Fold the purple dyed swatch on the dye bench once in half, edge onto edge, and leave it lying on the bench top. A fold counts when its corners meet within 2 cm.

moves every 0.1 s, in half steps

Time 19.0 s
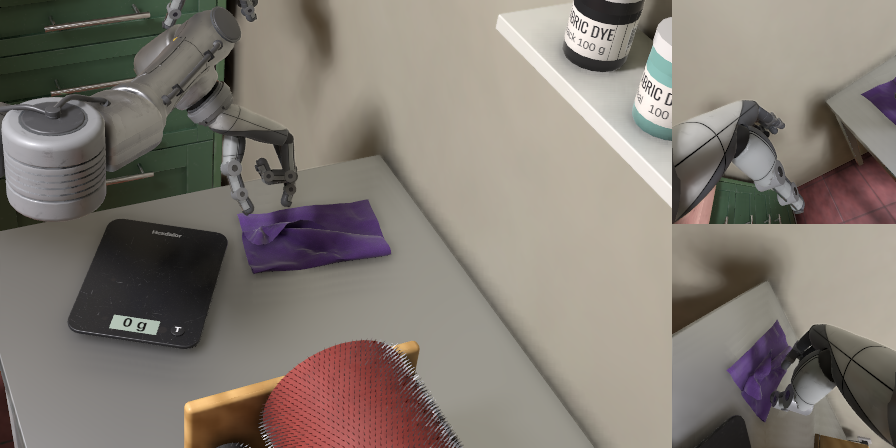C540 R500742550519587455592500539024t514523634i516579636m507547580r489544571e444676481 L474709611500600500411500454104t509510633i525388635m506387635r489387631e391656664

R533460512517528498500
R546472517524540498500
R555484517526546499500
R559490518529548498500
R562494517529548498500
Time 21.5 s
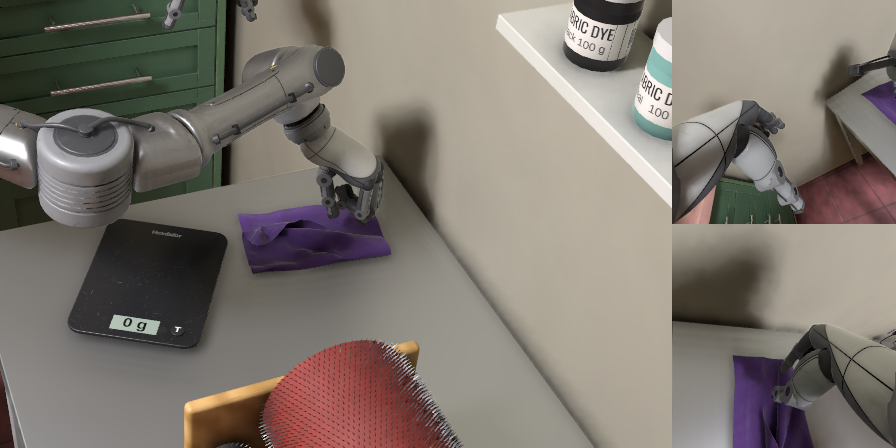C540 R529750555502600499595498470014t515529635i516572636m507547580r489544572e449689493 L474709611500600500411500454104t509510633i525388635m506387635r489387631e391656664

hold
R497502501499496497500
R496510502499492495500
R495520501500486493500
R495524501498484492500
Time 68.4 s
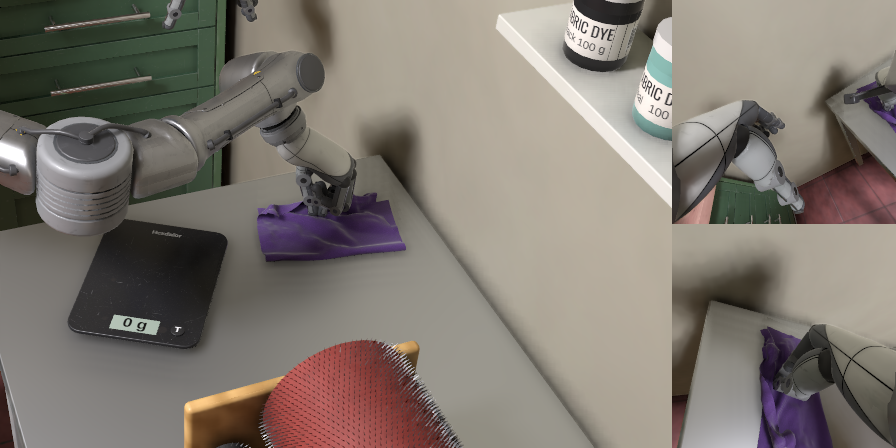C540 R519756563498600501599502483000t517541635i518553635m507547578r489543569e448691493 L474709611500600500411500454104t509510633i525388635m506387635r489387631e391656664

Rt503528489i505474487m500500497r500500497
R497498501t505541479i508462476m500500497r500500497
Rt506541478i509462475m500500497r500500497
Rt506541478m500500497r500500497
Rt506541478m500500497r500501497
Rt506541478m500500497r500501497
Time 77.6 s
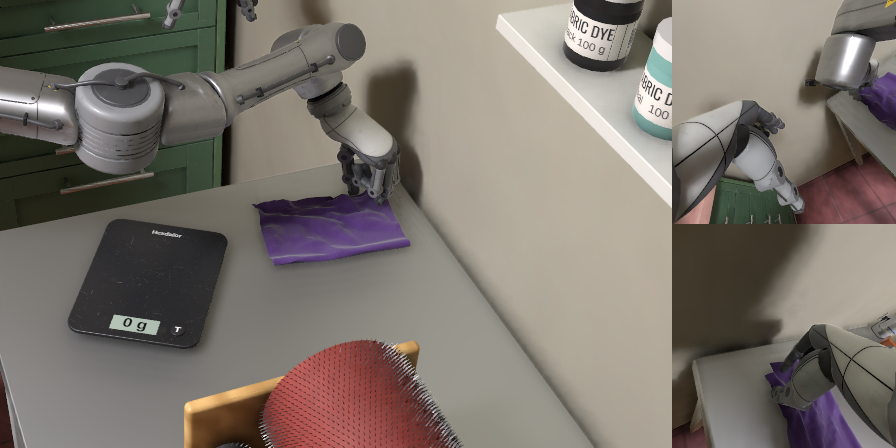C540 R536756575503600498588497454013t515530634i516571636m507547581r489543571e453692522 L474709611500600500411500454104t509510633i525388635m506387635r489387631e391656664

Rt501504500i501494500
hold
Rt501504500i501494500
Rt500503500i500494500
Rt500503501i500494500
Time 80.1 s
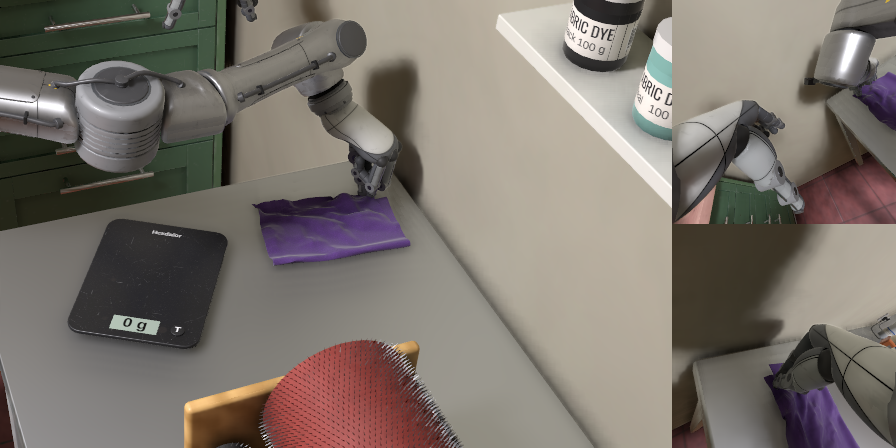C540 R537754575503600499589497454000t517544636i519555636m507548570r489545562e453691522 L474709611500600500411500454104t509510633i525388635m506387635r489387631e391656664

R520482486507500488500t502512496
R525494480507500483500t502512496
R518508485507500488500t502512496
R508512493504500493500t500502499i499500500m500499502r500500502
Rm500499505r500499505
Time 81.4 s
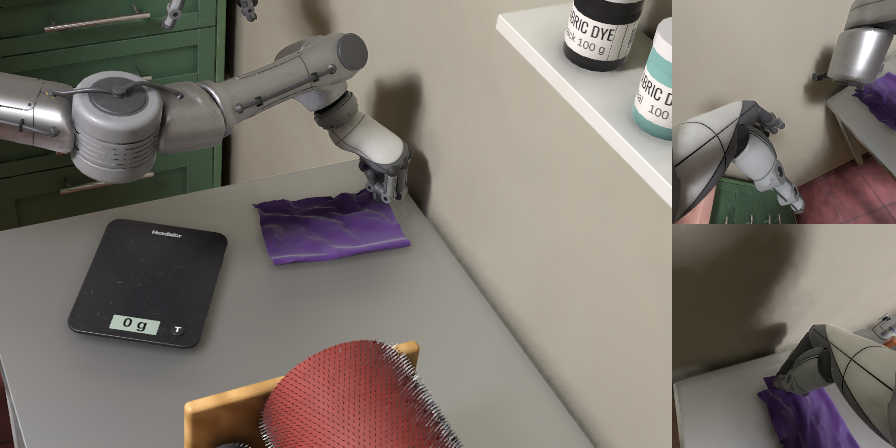C540 R542755572512599503588491453000t517544635i518556636m507547577r489544569e453692518 L474709611500600500411500454104t509510633i525388635m506387635r489387631e391656664

hold
Ri500498499
Rt500503499i499501500m500500501
Rr500500501
Rm500500501
Rt501503499
Rm500500501
hold
Rt501504499i500501500
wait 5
Rt501504499
hold
Ri500502501
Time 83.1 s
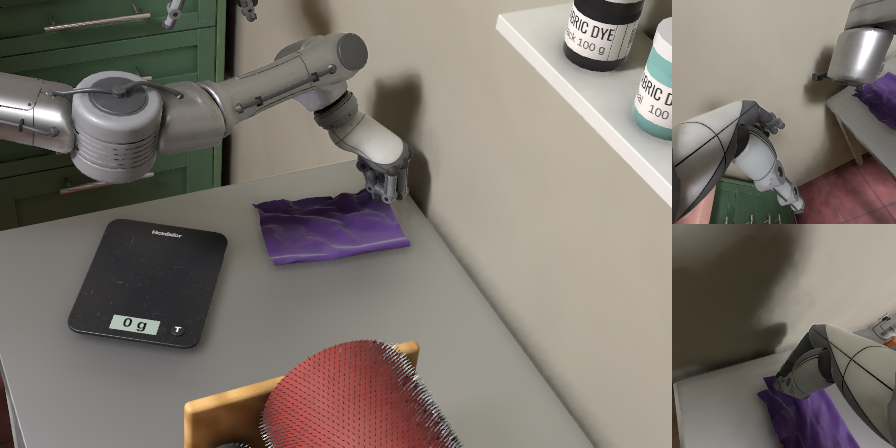C540 R542755572512599503588491453000t517541635i518554635m507547580r489544571e453692518 L474709611500600500411500454104t509510633i525388635m506387635r489387631e391656664

hold
Ri500501500
Rt501507498i500497499m500500498r500500499
R496494500499502502500t501505498i500498499
R496488500496504507500t500498499i500506501m500500499
R494482499494506510500t498489499i498518502m500500501r500499501
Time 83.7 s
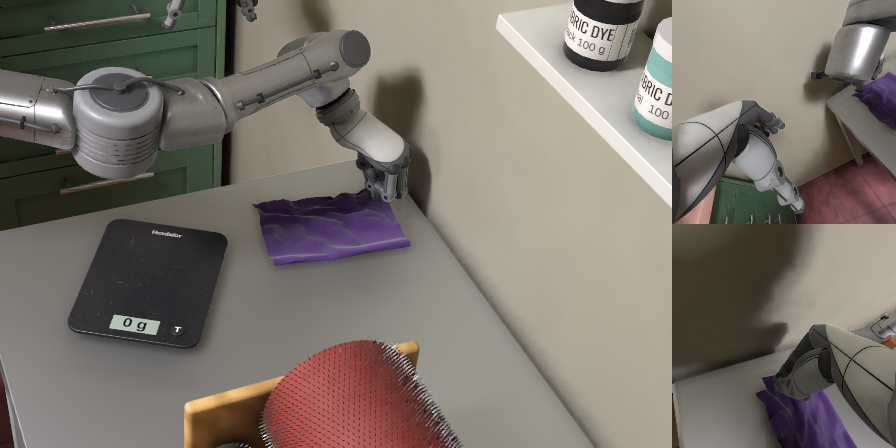C540 R542754571509600502587493452000t517540634i518556636m507547578r489544570e453691519 L474709611500600500411500454104t509510633i525388635m506387635r489387631e391656664

R488480498493508512500t498487499i498520501m500500502
R482484495494506510500i497518501
R479494493i499507498r500500501
R480504491t500499500i500501498
R485514494
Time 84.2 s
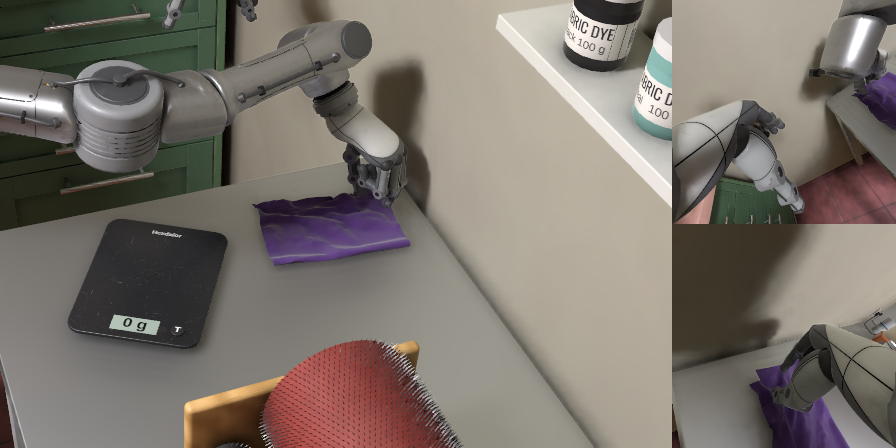C540 R538753569503600498586496449015t515529634i516573636m507547580r489543571e453690520 L474709611500600500411500454104t509510633i525388635m506387635r489387631e391656664

R492516498
R496516500
R496510502t500501500
R496504502i500499500
hold
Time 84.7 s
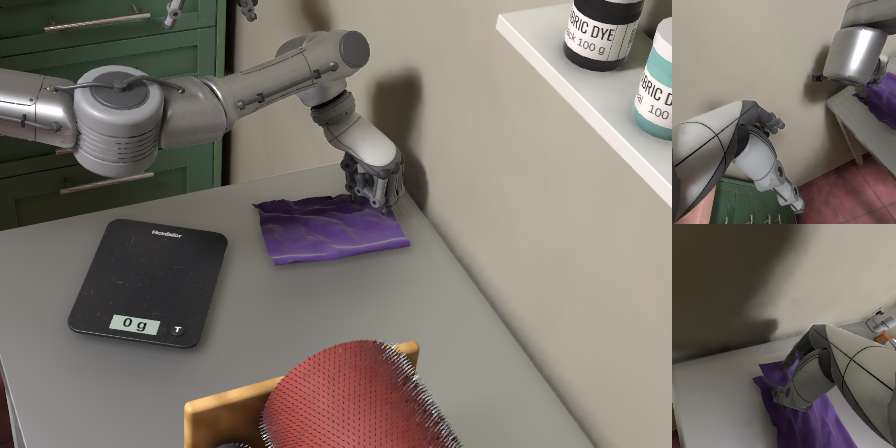C540 R537756570503600498586496449014t515529634i517572635m507547580r489543572e453691520 L474709611500600500411500454104t509510633i525388635m506387635r489387631e391656664

Rt503513497i502486496m500500498r500501498
Rt502526492i504474491m500500496r500500497
Rt502523492r500500497
Rt500508497i501493498m500500497r500500497
R496496500t497487504i497513505m500500503r500500503
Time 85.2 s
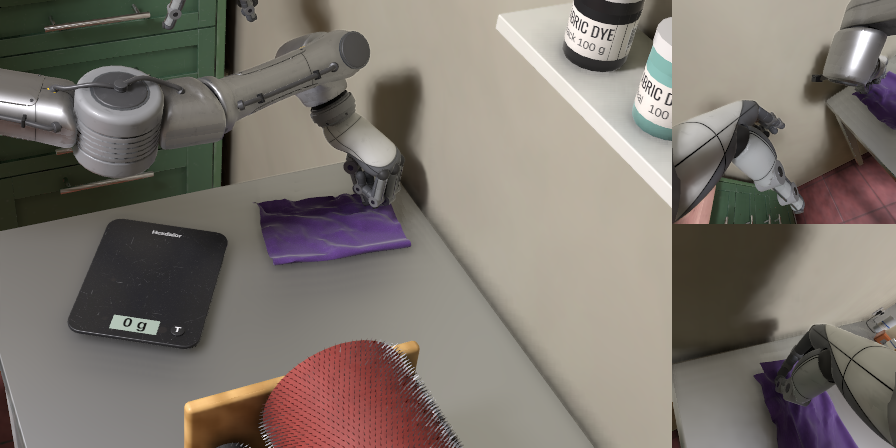C540 R537756570503600498586496449000t518544630i519557631m507547576r489544568e453692520 L474709611500600500411500454104t509510633i525388635m506387635r489387631e391656664

Rt498491504i498509504
Rt499495503i499505503r500500503
Rt500500501i500498501
Rt500502501i500496501
Rt500503500i500495500
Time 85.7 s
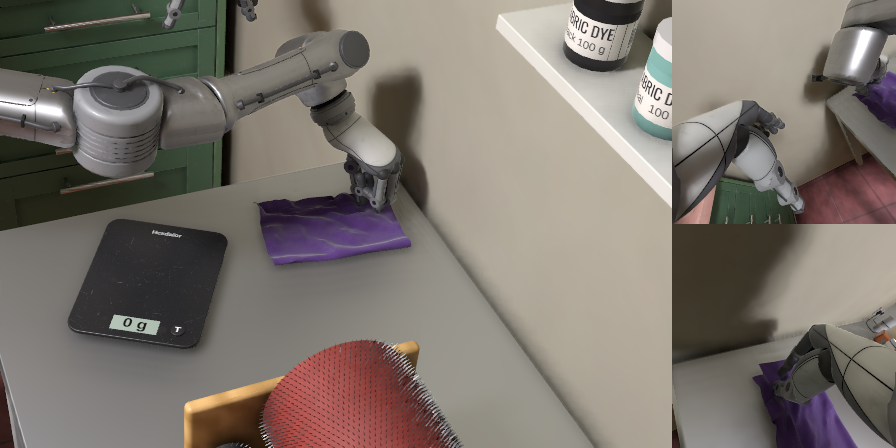C540 R537756570503600498586496449001t516538634i517562636m507547580r489543571e453691520 L474709611500600500411500454104t509510633i525388635m506387635r489387631e391656664

Rt501504500i501494499
Rt501504500i501493499
Rt501504501
Rt501504500i501496499
Rt501505500i501496499
Rt501507499
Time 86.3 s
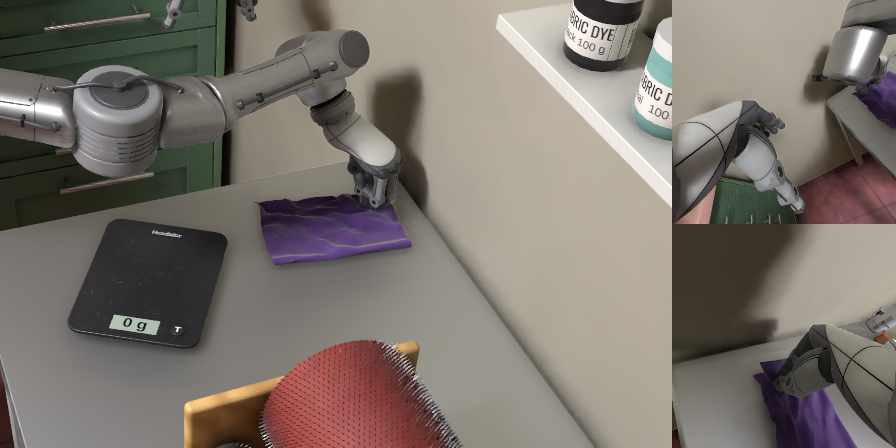C540 R537756570503600498586496449000t517542635i518556635m507547580r489543571e453691520 L474709611500600500411500454104t509510633i525388635m506387635r489387631e391656664

Ri500496499
Rt501507499i500498499
R497498501t501511496i501491497m500500499r500500498
Rt502516494i503485495m500500496r500500497
Rt502518493i503482493r500500497
Rt502517493m500500497r500500497
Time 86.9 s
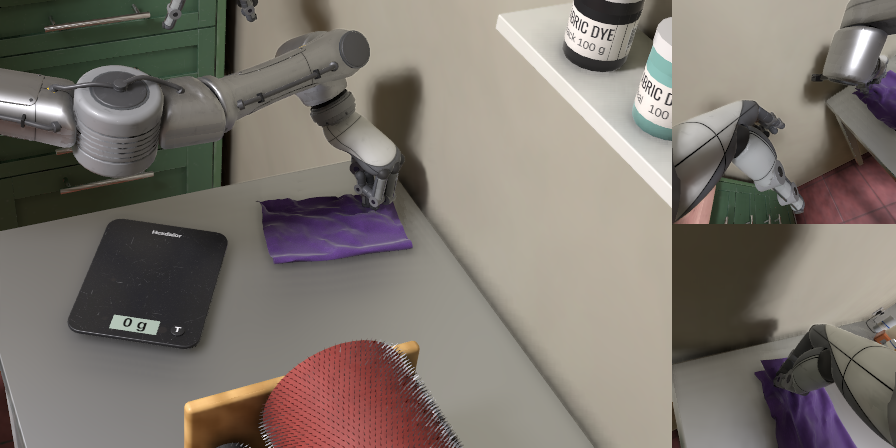C540 R537756570503600498586496449000t518546635i518556636m507547576r489543569e453691520 L474709611500600500411500454104t509510633i525388635m506387635r489387631e391656664

Rt502517493m500500497r500500497
Rt502515494i503485494m500500497r500500497
Rt501514495i502487495m500500497r500500497
R496494500t501512496i502488496m500500497r500501497
R499486497t501512496i501489496m500500497r500501497
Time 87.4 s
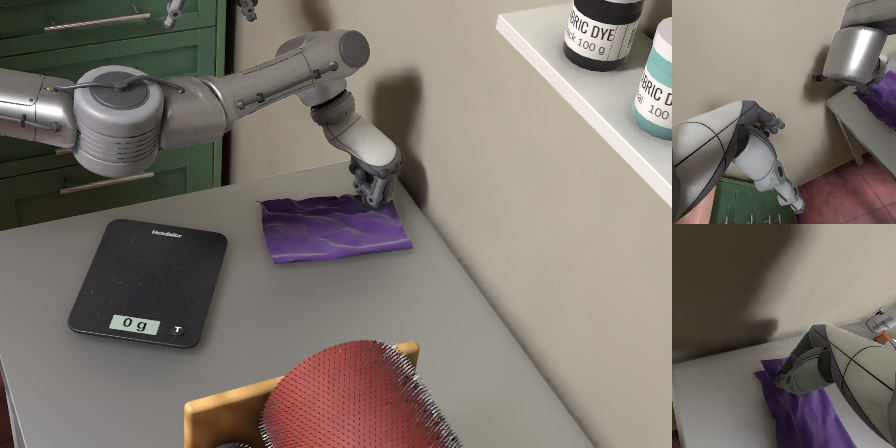C540 R537756570503600498586496449000t518545635i518556636m507547572r489544564e453691520 L474709611500600500411500454104t509510633i525388635m506387635r489387631e391656664

R504478498t501511496i502489496m500500497
R509478496t502512497m500501498r500501498
R509484496t502514497m500501498
R506492497t502514496m500501499r500502499
Rt501503499i500501501m500500503r500500503
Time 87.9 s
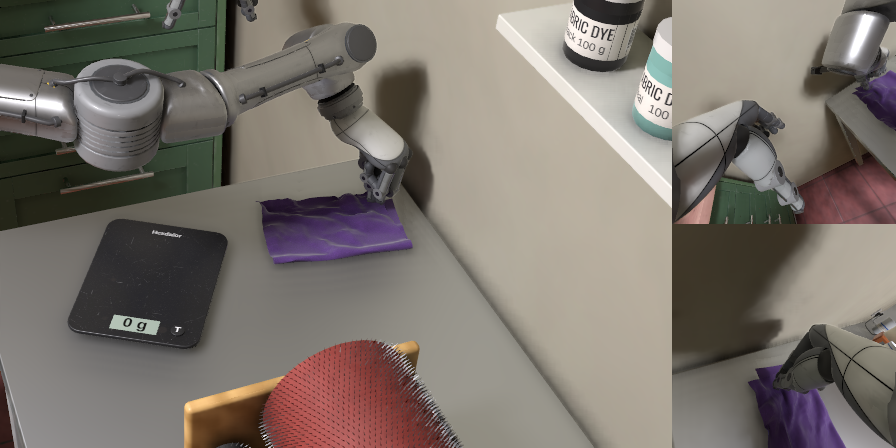C540 R540752569503600498586496449000t517543636i518554635m507548568r489546561e453690520 L474709611500600500411500454104t509510633i525388635m506387635r489387631e391656664

Ri500502500m500499507r500499506
Rt501502498m500499508r500498507
Ri500501500m500499506r500499506
Rm500500504r500499504
Rt501504499m500500503
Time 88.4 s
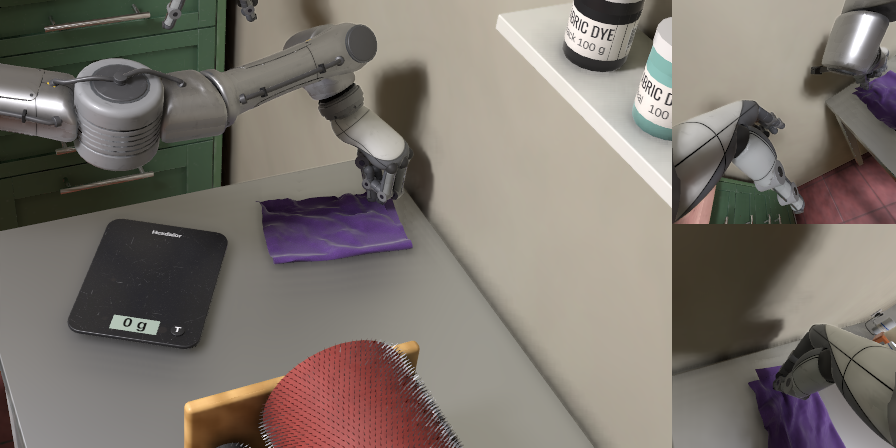C540 R540752569503600498586496449000t517541635i519554635m507547578r489544570e453690520 L474709611500600500411500454104t509510633i525388635m506387635r489387631e391656664

Rt501505499i500501500
hold
Rt501504499i500502500
hold
Rt501503499r500500501
hold
hold
Rt501504499
hold
hold
hold
hold
hold
hold
hold
hold
hold
hold
hold
hold
Rt501503499
hold
hold
Rt501504499
Rr500500499
hold
hold
hold
hold
hold
hold
hold
hold
hold
hold
Rt501503499
hold
hold
Rt501504499
Rm500500499
hold
hold
hold
hold
hold
hold
hold
hold
hold
hold
Rt501503499
hold
hold
Rt501504499
Ri500502500
Rr500500499
hold
hold
hold
hold
hold
hold
hold
hold
hold
Ri500503500
hold
hold
Rt501503499
hold
hold
Ri500502500
Ri500502500m500500499
Ri500502500
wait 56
Rt501504498
hold
Ri500502500r500500499
Rt501505498i500501499m500500498r500501498
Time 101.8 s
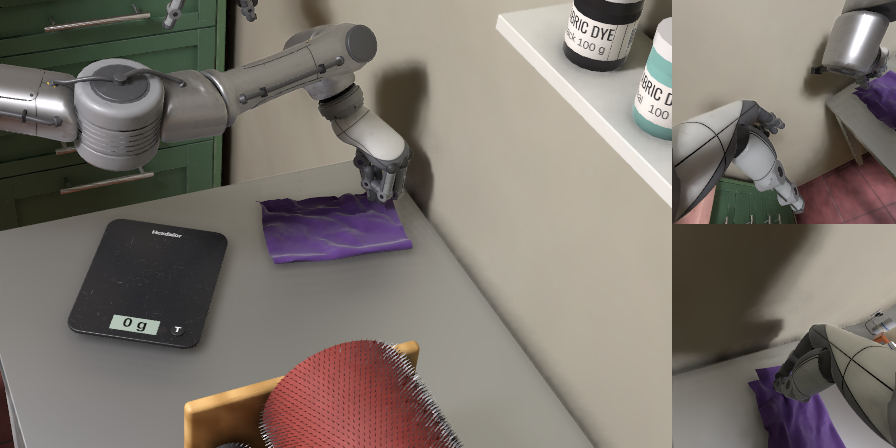C540 R540752569503600498586496449000t517541634i519554635m507547578r489544569e453690520 L474709611500600500411500454104t509510633i525388635m506387635r489387631e391656664

R495494501t501504499i500502500
R490486506t500499500i500508501m499500500r500500501
R487480511500496500500t499491500i499516502m500500503r500499503
R486482513502482501500t498488500i498519501m500500504r500499503
R489490512503470499500i498512499
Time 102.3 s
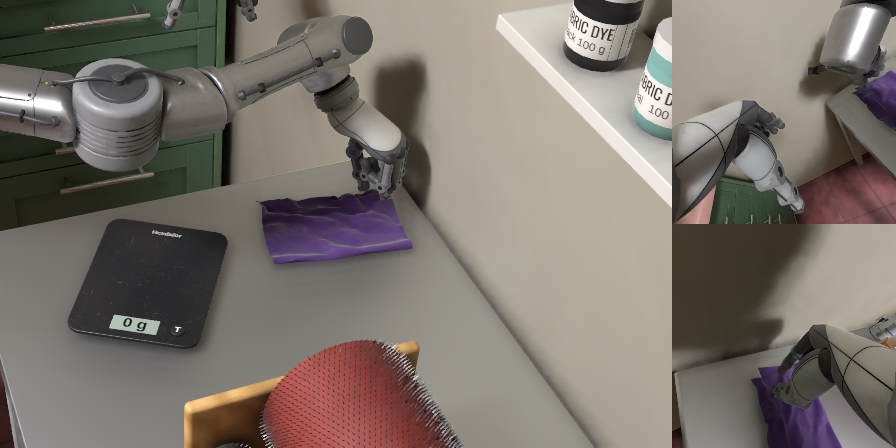C540 R538750571503600499590497456010t515531634i518569637m507547580r489543571e453688519 L474709611500600500411500454104t509510633i525388635m506387635r489387631e391656664

R489496507504464500500t499496500i498505499r500500501
R490498510506464501500t500501500
R489498512506462501500
R489498512504462500500
R489500512504462500500
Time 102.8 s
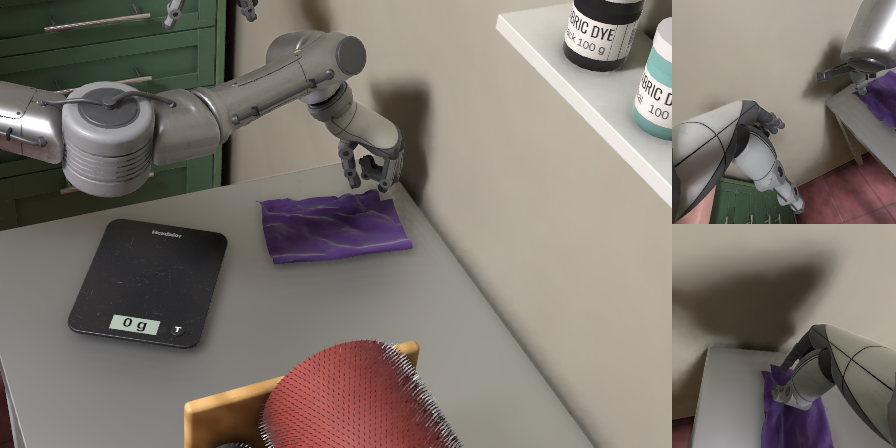C540 R536750574502600504599498488012t515531634i517571636m507547580r489543571e452690509 L474709611500600500411500454104t509510633i525388635m506387635r489387631e391656664

R490500510506464501500t500501500
R491500508506470501500
R493498508504478500500
hold
hold
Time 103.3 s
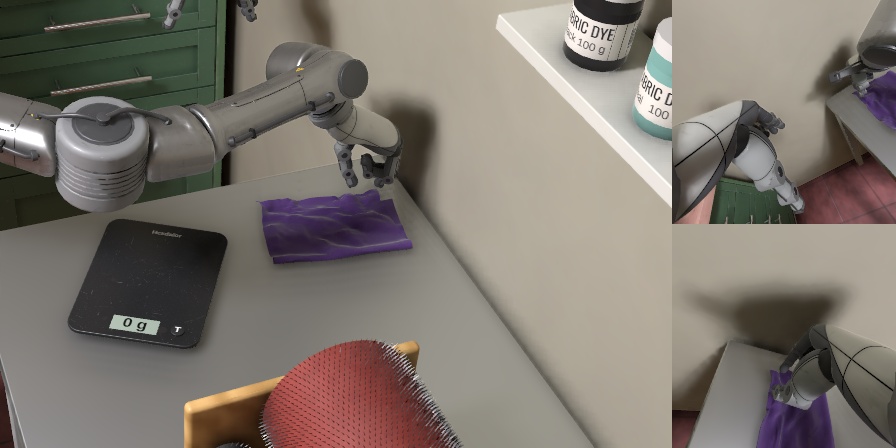C540 R535750576501600507600499507011t515532634i517571636m507547580r489543571e451692504 L474709611500600500411500454104t509510633i525388635m506387635r489387631e391656664

R497496501500500500500
hold
hold
R497506498500494500500
R497514498500488500500t500501500
R498520496500490500500
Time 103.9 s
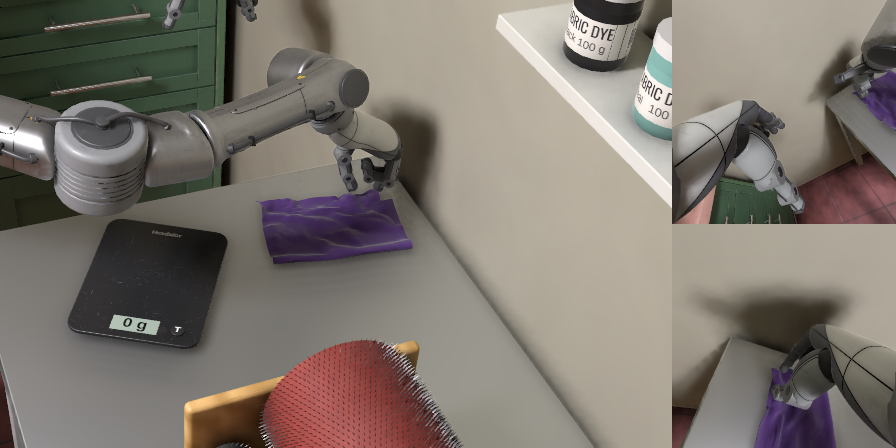C540 R535752575500600507599499513011t516532634i517571636m507547580r489543571e451693503 L474709611500600500411500454104t509510633i525388635m506387635r489387631e391656664

R498522499500494500500
R497522501
R496516502i500499500
R496506500t500503499i500495498
Rt501509498i501490497m500500497r500500497
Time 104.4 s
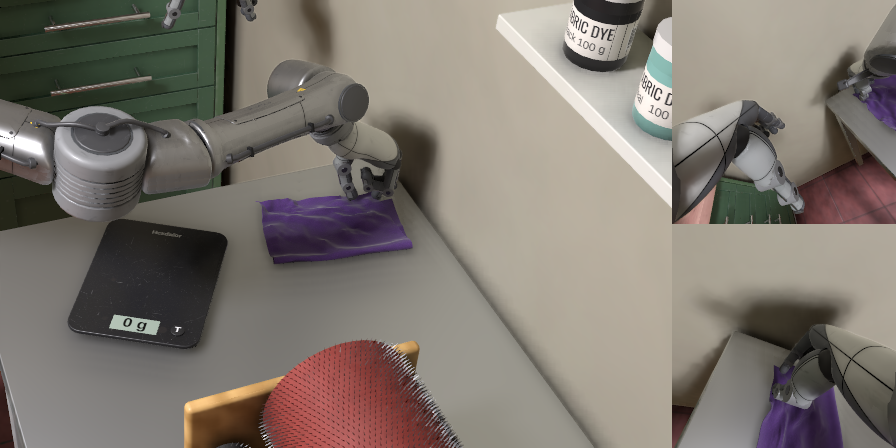C540 R535756575500600507599499514007t516534633i517568635m507547580r489543571e451695503 L474709611500600500411500454104t509510633i525388635m506387635r489387631e391656664

Rt503514496i502485495
Rt504519493i503482493m500500496r500500497
Rt502512496i502488496m500500497r500500497
Rt501506498i501494498m500500497r500500497
Rt500505499i501495499m500500497r500500497
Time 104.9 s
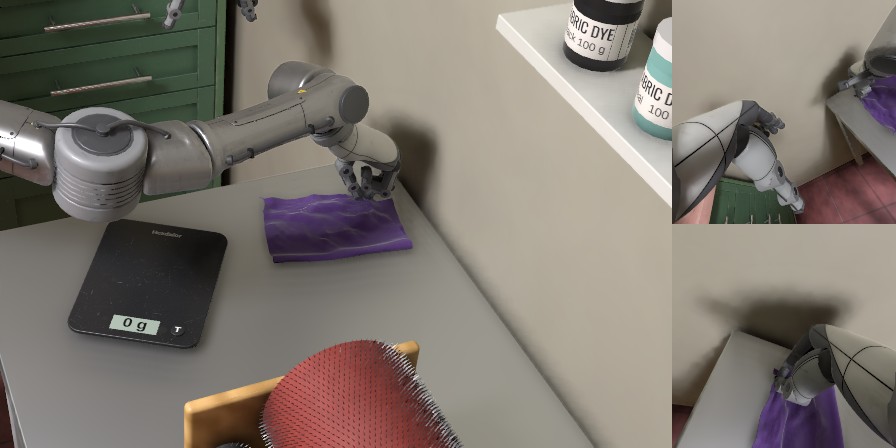C540 R535757575500600507599499514000t518543631i518559632m507547574r489543566e451695503 L474709611500600500411500454104t509510633i525388635m506387635r489387631e391656664

R496498502t499503499i500496499m500500497r500501497
R496496502t499502500i500497500m500500497r500501497
R497496501t499502500i500498500m500500497r500501497
Rt499502500m500500497
Rt499502500m500501497r500501498
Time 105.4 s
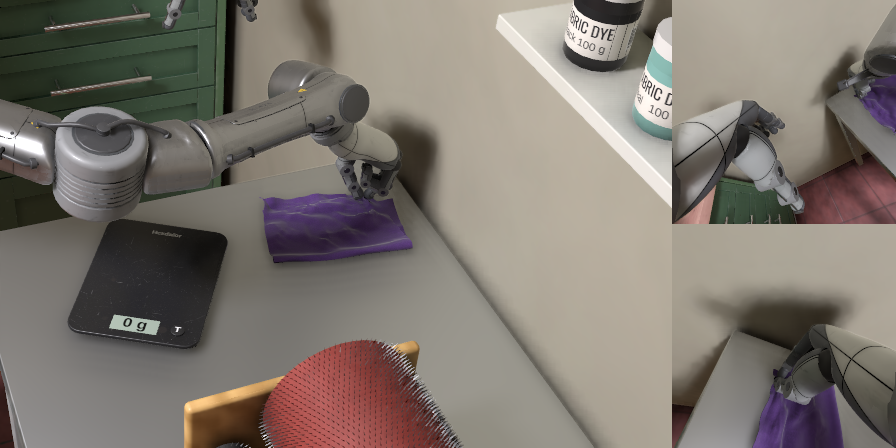C540 R535757575500600507599499514000t517542632i518559633m507547570r489545561e451695504 L474709611500600500411500454104t509510633i525388635m506387635r489387631e391656664

Rt499502500r500502499
Rt499502500i500498500
Rt499502500
hold
Rt500502499i501497499m500500501
Rt500503499
Rt500503499r500500501
Rt500502499
Rt500502499
Rt500502499
Rt500503500
R497496501t500503500
R498486499t500502500r500499500
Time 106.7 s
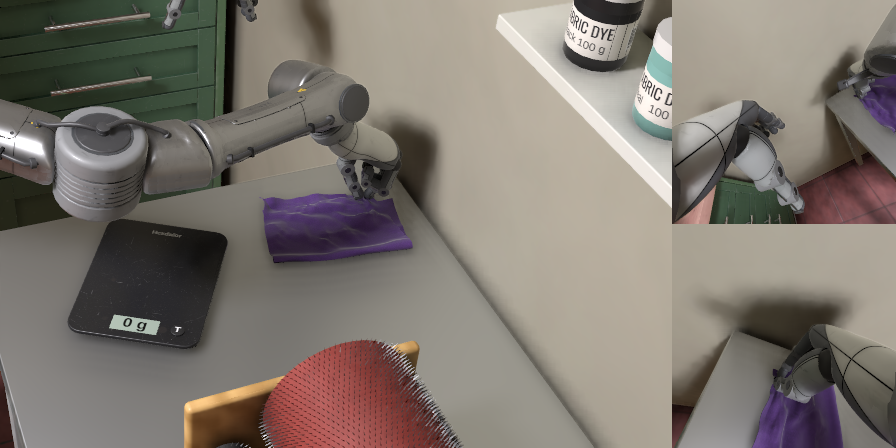C540 R535756575500600507599499514000t517543633i518559634m507548569r489547561e451695504 L474709611500600500411500454104t509510633i525388635m506387635r489387631e391656664

R501476498t500502499
R506470494t500503499
R508472493t500503499
R506482494t500503499
Rt500503499
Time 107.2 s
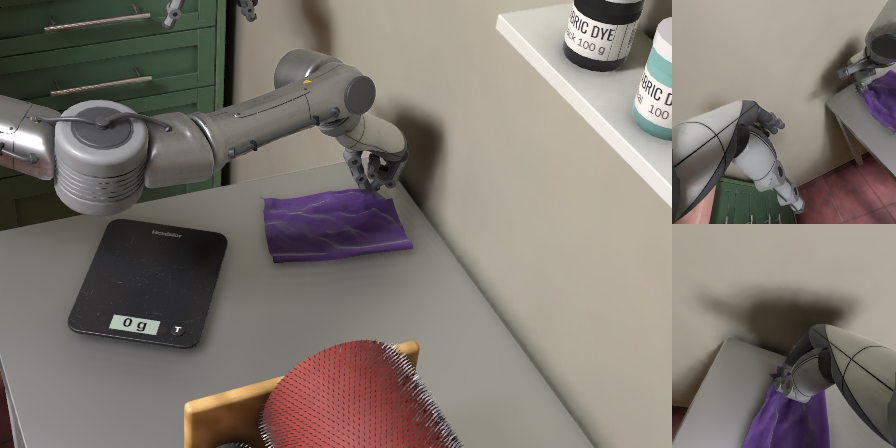C540 R537751574500600507599499514000t517543633i518559634m507548569r489546561e451693503 L474709611500600500411500454104t509510633i525388635m506387635r489387631e391656664

Rt500503499
Rt500503499
R497498501t500503499
R501500494499508497500t500503499
R505502487496518495500t500503499
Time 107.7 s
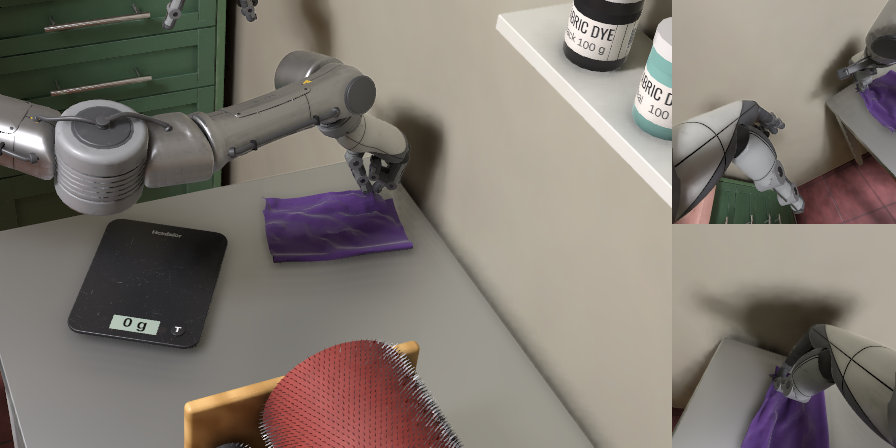C540 R538752573501600506599498510000t517543633i518559634m507548569r489546561e451692503 L474709611500600500411500454104t509510633i525388635m506387635r489387631e391656664

R508504482494526494500t500503499
R508506482494528494500t500503499
R504512489496518495500t500503499
R500514496497508498500t500503499
R498510499t500503499
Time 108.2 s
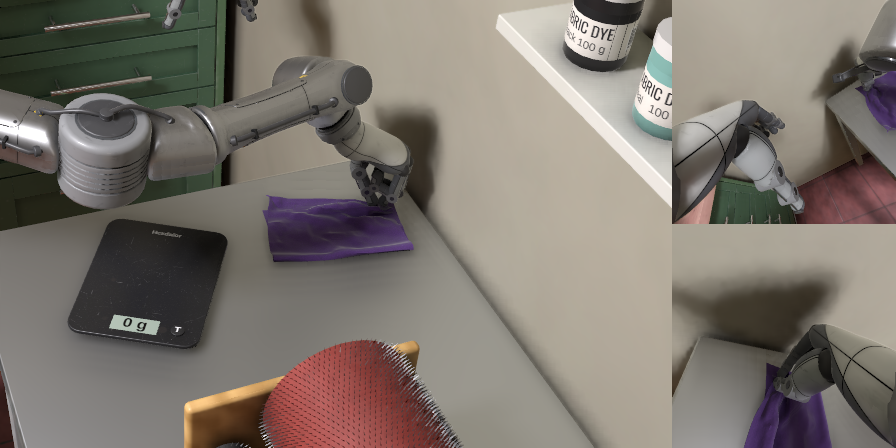C540 R540755569505600502600496495000t517543633i518559634m507548569r489546561e452692506 L474709611500600500411500454104t509510633i525388635m506387635r489387631e391656664

Rt500503499
R496498500t500503499
Rt500503499
Rt500503499
Rt500502499m500500501
Rt499498500i499502500m500500502r500499503
Rt498491501i498509501m500497505r500499506
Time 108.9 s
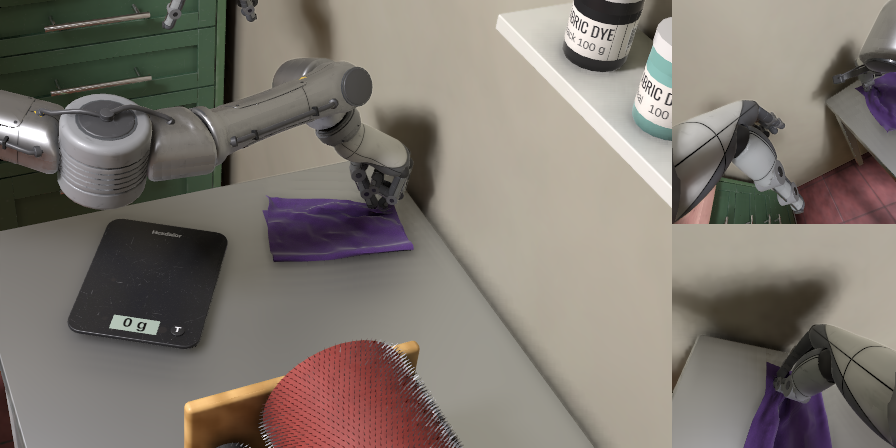C540 R540755569505600502600496495000t517542633i518559634m507548570r489545562e452692506 L474709611500600500411500454104t509510633i525388635m506387635r489387631e391656664

Rt498487501i498514502m500499505r500499506
Rt498489501m500500504r500499506
Rm500500503r500499504
Rm499500502
Rm499500502r500500501
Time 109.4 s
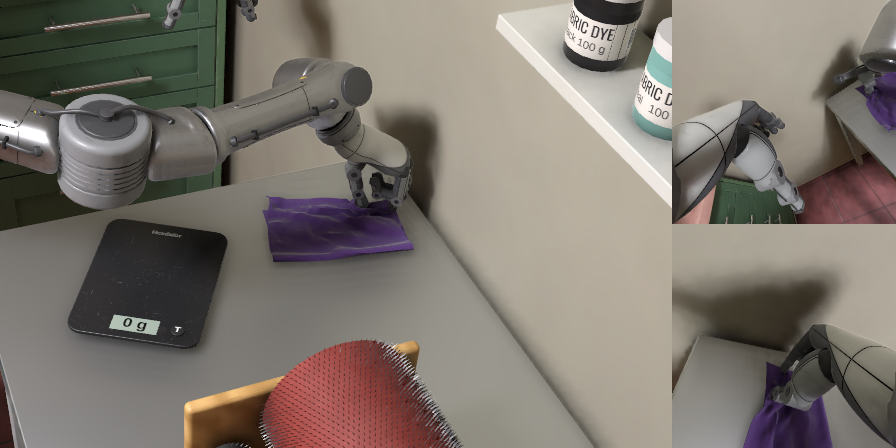C540 R540755569505600502600496495014t515529634i516572636m507547577r489543571e452692506 L474709611500600500411500454104t509510633i525388635m506387635r489387631e391656664

Rm500500502
Rm500500502
Rm500500503
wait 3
R497494501
R497484501
R495470501
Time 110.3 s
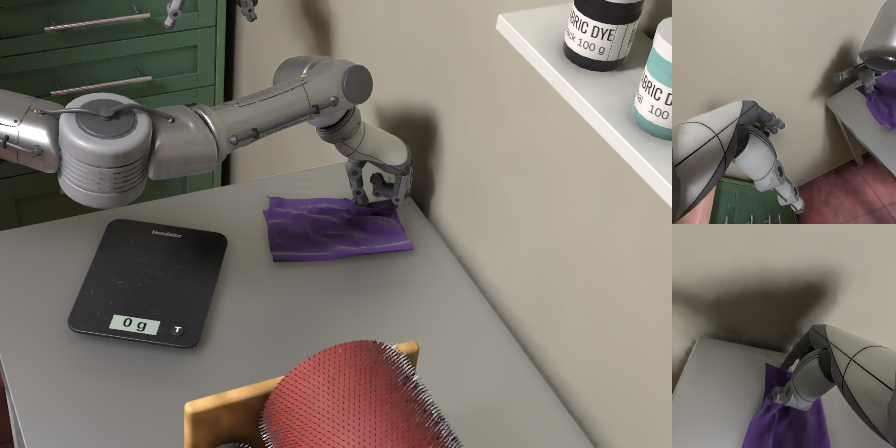C540 R540754569505600502600496495015t515529634i516573636m507546580r489544571e452692506 L474709611500600500411500454104t509510633i525388635m506387635r489387631e391656664

R487454499
R478444494e498482483
R466434492e495478469
R458434490
R464446491
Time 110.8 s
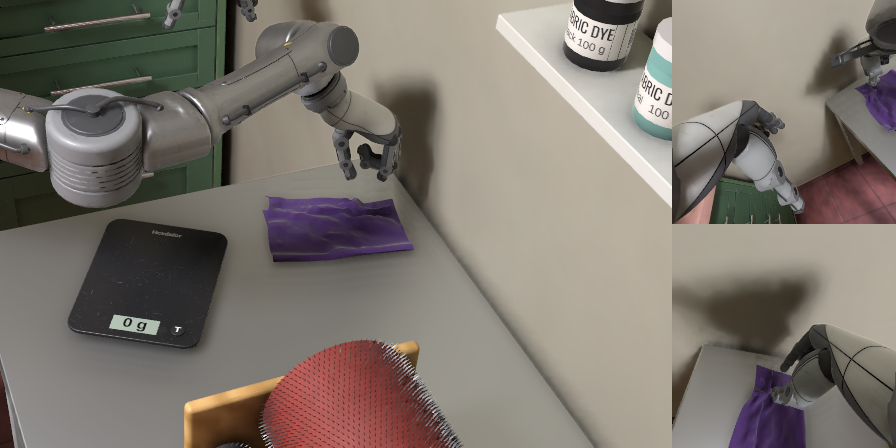C540 R533739567505600502600495495015t515529634i516573636m507546580r489544571e451685499 L474709611500600500411500454104t509510633i525388635m506387635r489387631e391656664

R475464495
R487482499
hold
hold
hold
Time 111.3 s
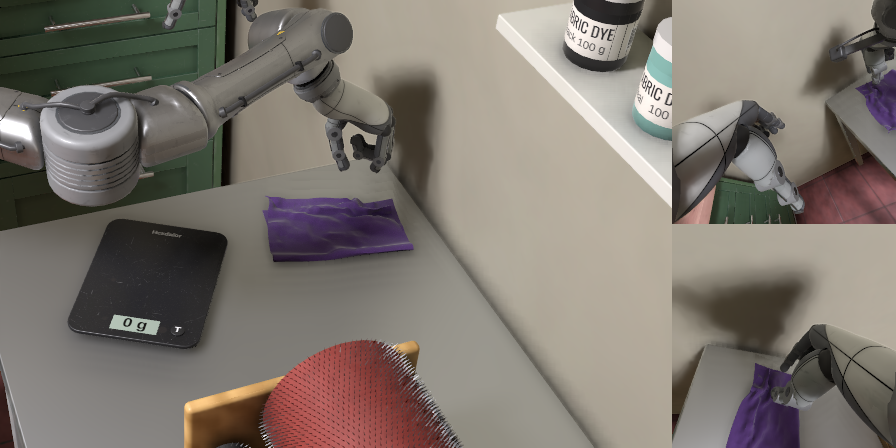C540 R531736567505600502600495495015t515529634i516573636m507546580r489544571e450683496 L474709611500600500411500454104t509510633i525388635m506387635r489387631e391656664

R484500500500494500500t501503500i500497500
R468506500500488500500t500505499i500495499m500501500
R442514501499478502500t501516496i502484496m500500497r500500498
R420520503498470503500t500501500i500497500m500501500r499500500
R407522502495464504500t500508498i501492498m500500499r500500499
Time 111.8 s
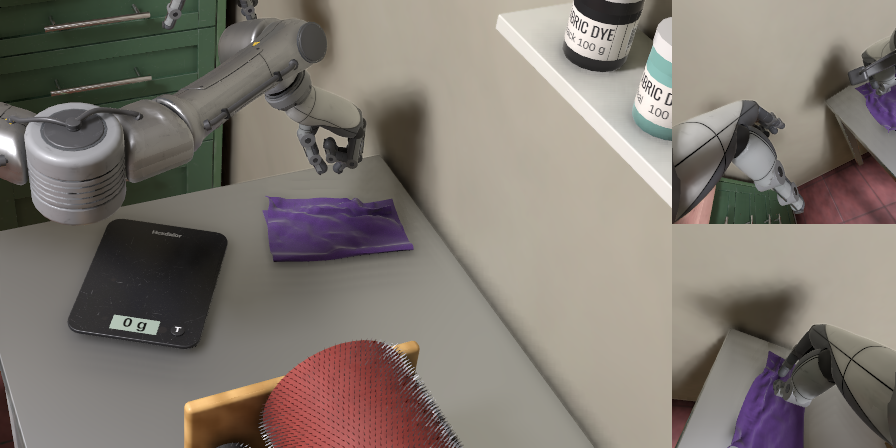C540 R519740567503600502599496512002t516537633i517564634m507547579r489544570e448683489 L474709611500600500411500454104t509510633i525388635m506387635r489387631e391656664

R402526502495462504500t499493502i499507502m500500502r500500501
R414530502498468503500m500500501
R433534501500476504500
R456534500
R474528501499494502500
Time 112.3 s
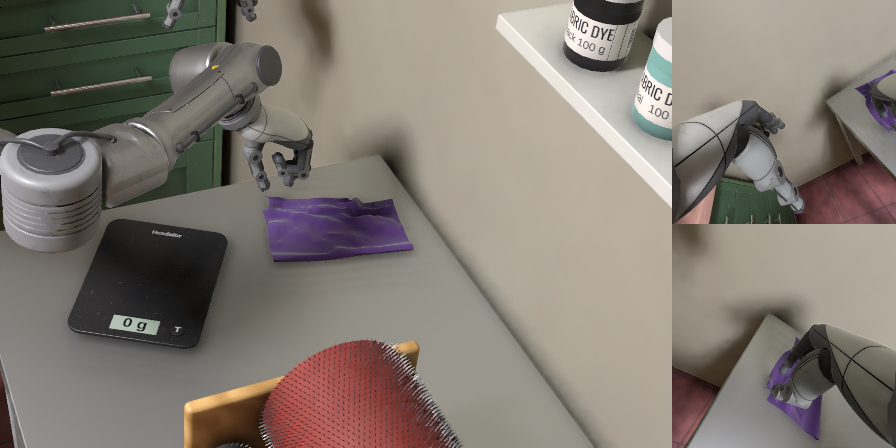C540 R502748567501600500595499532009t515532634i517568636m507547580r489544571e443685479 L474709611500600500411500454104t509510633i525388635m506387635r489387631e391656664

R488516500
R493504500500500500500
hold
hold
R497508501501500498500
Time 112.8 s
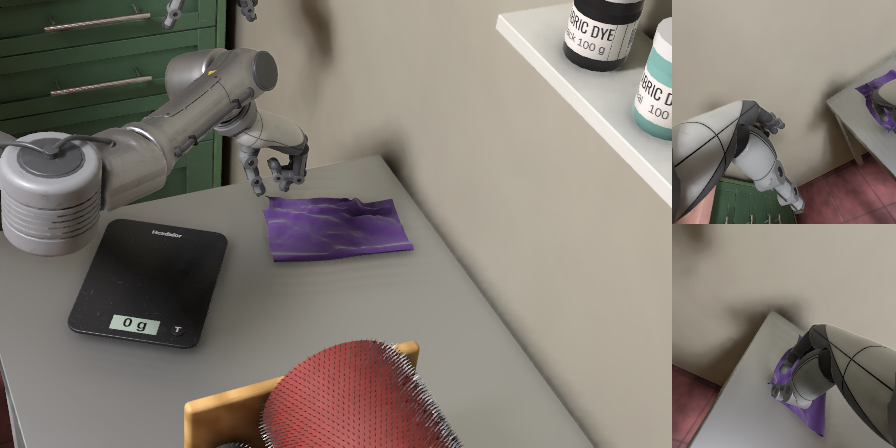C540 R501750567501600500594499533010t515532634i517568636m507547580r489544571e443686479 L474709611500600500411500454104t509510633i525388635m506387635r489387631e391656664

R497518501503500495500
R495526501502500492500
R495524501502500492500
R495514501
hold
